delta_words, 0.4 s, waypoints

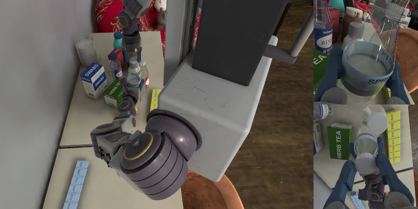R -96 550 725, 0 100 0, 100 0 -3, 30. L -101 670 709, 8 6 99, 100 0 -8, 65. Base. Camera 1536, 0 76 65, 100 0 0

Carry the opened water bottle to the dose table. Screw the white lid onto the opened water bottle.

R left 6 down 1 near 20 ccw 1 close 30 L right 0 tipaway 0 close 9 B500500500
